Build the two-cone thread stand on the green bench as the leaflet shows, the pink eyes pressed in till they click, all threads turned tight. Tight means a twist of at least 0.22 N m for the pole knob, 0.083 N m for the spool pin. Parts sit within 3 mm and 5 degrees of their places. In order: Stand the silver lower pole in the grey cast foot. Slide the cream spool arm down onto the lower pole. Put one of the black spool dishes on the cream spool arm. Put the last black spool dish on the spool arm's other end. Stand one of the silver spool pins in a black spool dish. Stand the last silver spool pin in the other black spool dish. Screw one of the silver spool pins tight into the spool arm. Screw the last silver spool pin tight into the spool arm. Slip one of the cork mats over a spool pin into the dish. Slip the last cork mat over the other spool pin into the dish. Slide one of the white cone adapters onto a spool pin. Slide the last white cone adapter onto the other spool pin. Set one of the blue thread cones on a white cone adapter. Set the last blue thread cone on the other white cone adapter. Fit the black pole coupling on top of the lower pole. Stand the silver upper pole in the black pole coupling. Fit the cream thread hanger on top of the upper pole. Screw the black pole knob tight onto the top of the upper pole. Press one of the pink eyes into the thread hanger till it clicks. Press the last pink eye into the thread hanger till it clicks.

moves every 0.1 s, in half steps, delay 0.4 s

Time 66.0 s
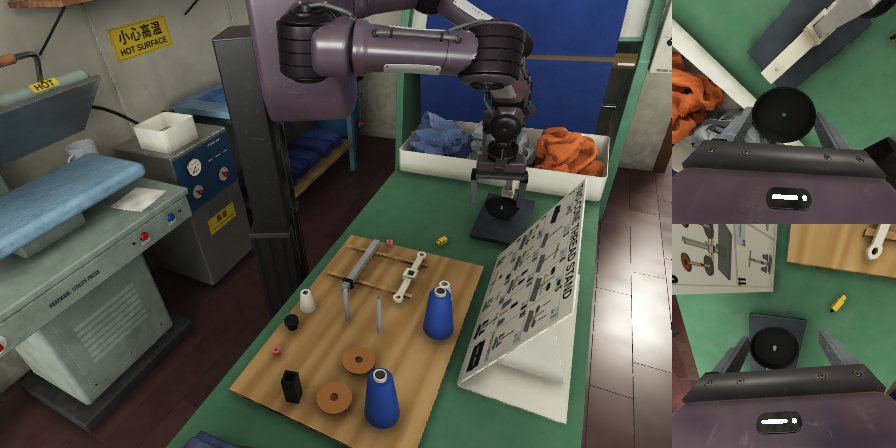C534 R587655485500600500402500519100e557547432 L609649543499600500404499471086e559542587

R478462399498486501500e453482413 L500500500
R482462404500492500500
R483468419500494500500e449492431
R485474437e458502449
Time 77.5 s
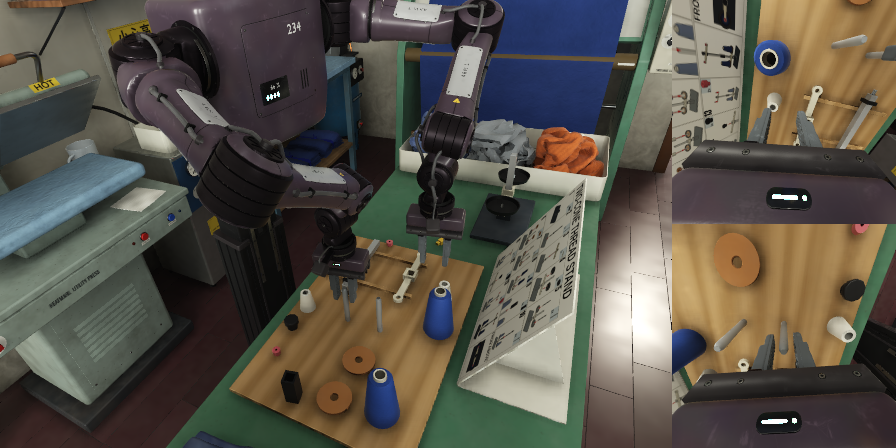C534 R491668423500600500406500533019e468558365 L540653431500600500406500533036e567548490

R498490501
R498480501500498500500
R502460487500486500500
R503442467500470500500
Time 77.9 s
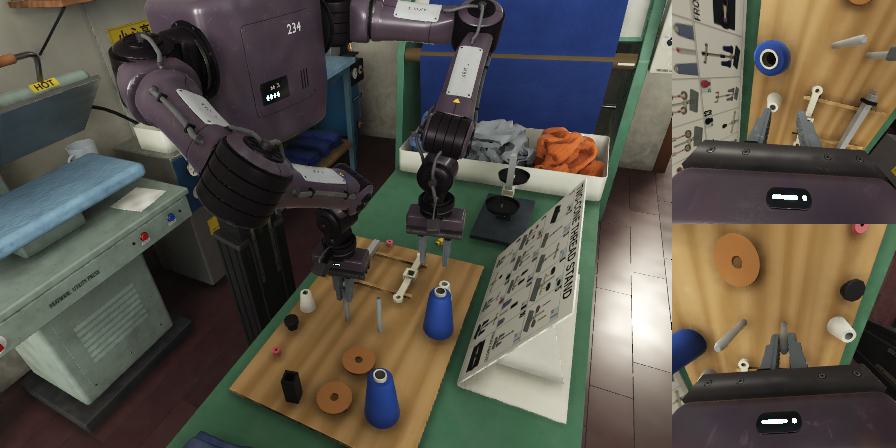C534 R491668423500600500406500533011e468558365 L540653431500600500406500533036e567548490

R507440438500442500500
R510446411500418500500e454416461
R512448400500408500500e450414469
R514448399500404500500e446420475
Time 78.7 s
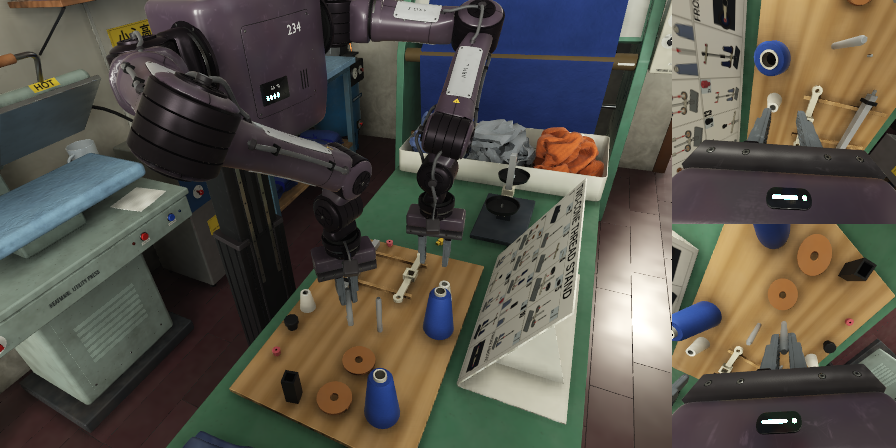C534 R493651404500600500403500474011e458537356 L540653431500600500406500533036e567548490

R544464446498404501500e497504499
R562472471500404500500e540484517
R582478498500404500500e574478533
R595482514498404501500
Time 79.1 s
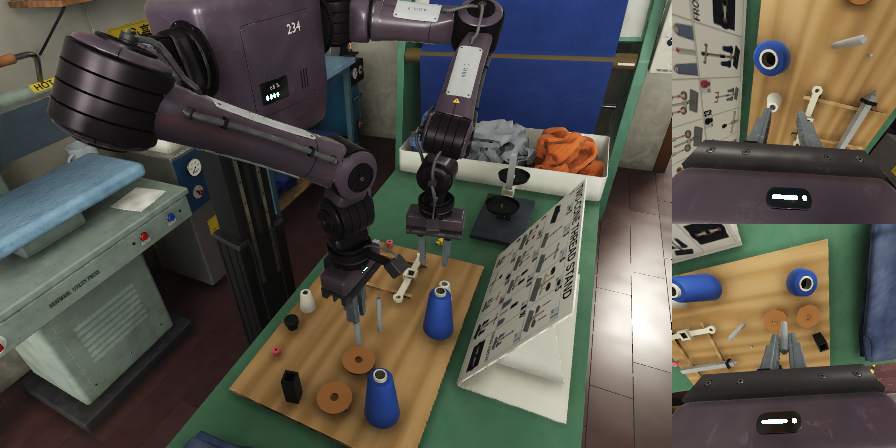C534 R498638381500600500453500412011e446526352 L540653431500600500406500533036e567548490

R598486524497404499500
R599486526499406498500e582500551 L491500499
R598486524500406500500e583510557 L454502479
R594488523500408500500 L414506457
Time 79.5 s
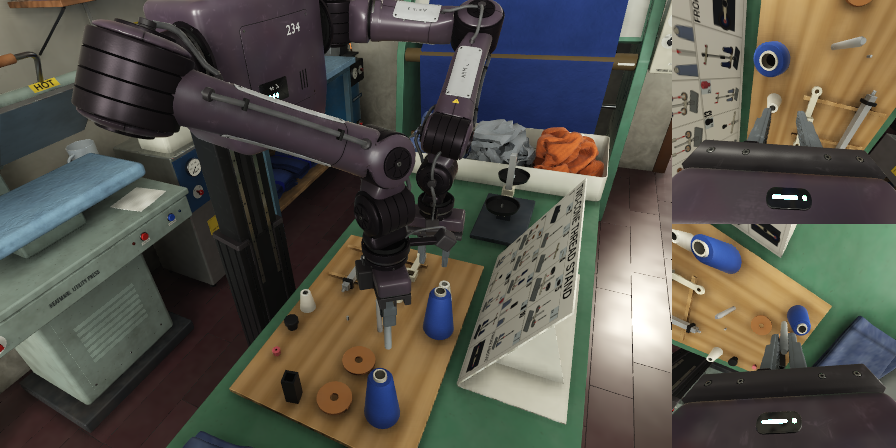C534 R513633375500600501523501403011e451524354 L540653431500600500406500533036e567548490

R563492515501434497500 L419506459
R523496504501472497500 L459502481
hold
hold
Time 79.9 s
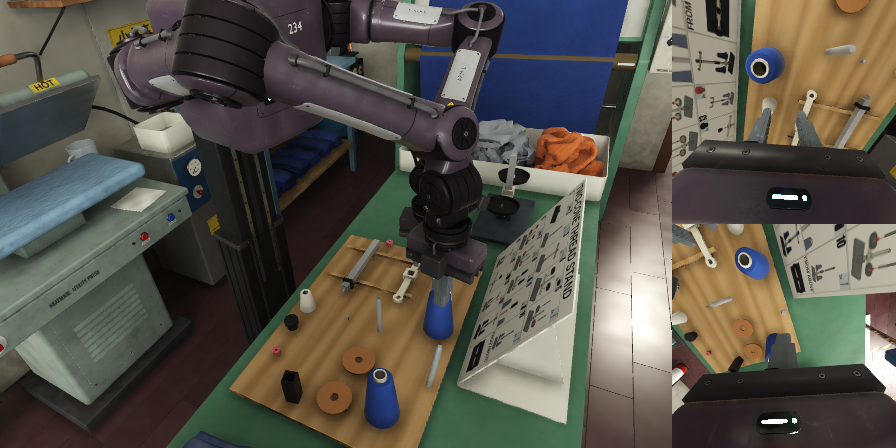C534 R536630381499600500582501442000e470522366 L534653428500600500406500533036e566549487

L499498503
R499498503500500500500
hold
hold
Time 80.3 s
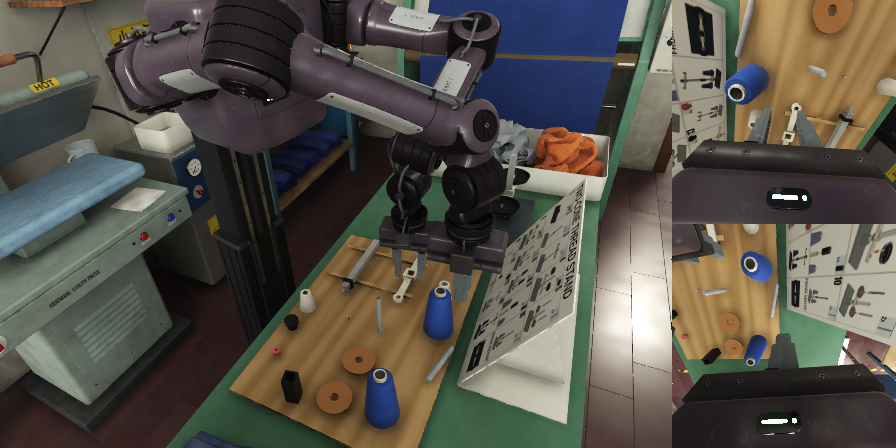C534 R541630381500600501592500461000e476522372 L526654423501600500406500533036e562551478

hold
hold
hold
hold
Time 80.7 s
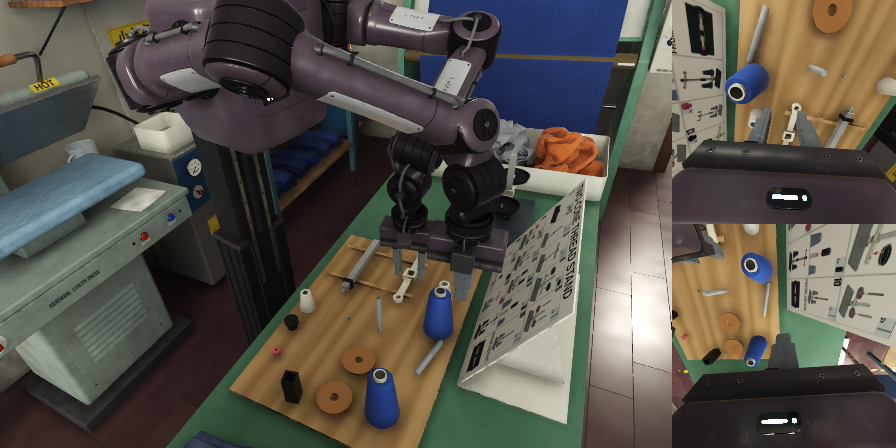C534 R542630382500600501592501461000e476522372 L526654424500600500406500533036e562551478

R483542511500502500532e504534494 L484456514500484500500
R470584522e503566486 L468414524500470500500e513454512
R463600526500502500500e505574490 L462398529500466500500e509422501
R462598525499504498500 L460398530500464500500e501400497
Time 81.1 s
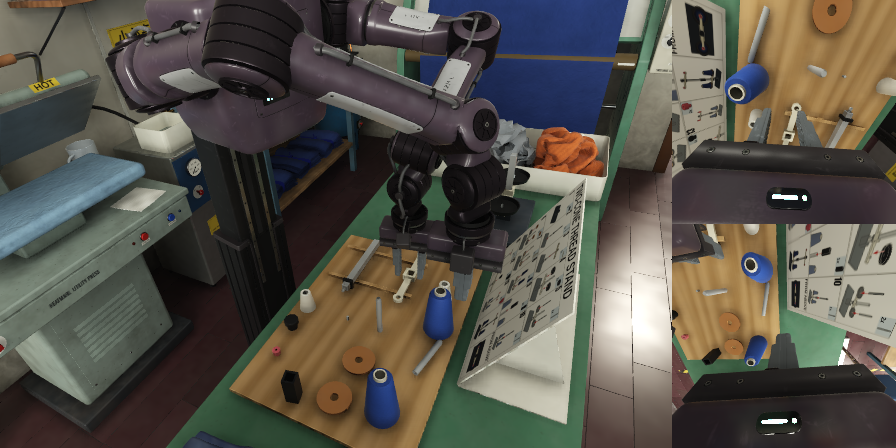C534 R542630382500600501592500461000e476522372 L526654424500600500406500533036e562551478

R462598525499510498500 L460400532500464500500e493400498
R465594526500518500500 L462402531502466499500e488402502
R473576520498530501500 L469416526503470501500e483408506
R480554514497536499500 L476434522503476501500e486432509
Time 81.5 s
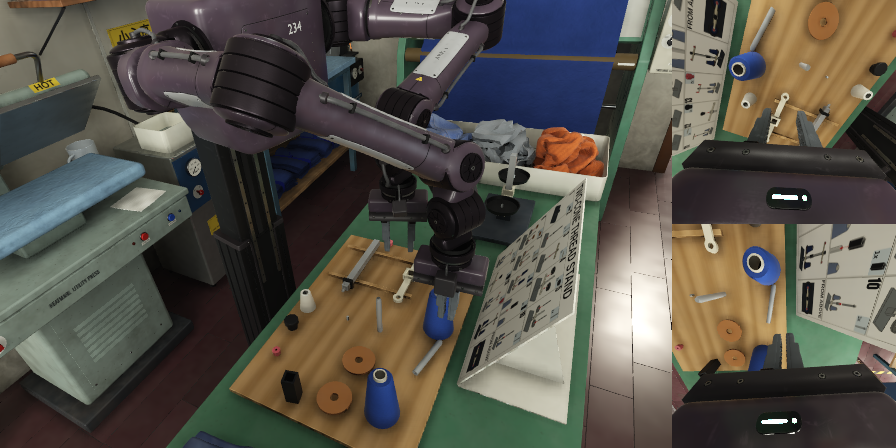C534 R536647386500600501591501459013e476532370 L520636428500600499401500513036e564542480

R488530509499528498500 L482458515500484500500e493464509
R493512505500516500500 L490478508500492500500
R497502503500508500500 L495490504
hold
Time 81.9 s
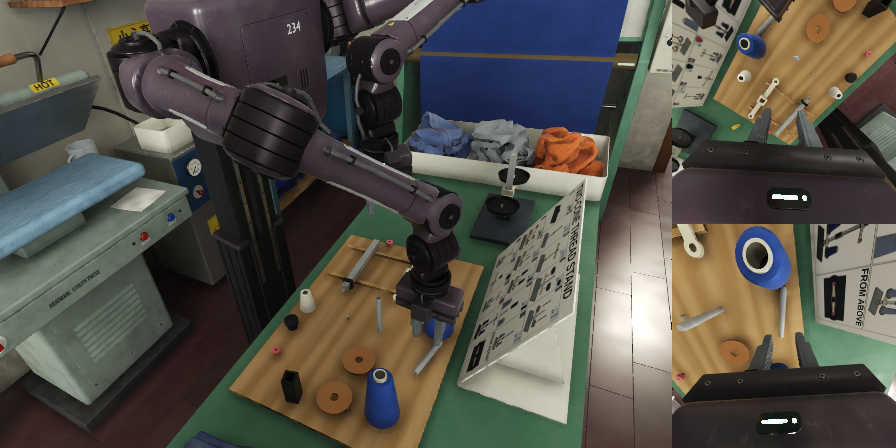C534 R530664390499600500585501447032e477546370 L513619433500600500400500491036e562520480

hold
R500530500
R502560499499502498500
R501564502e507558525
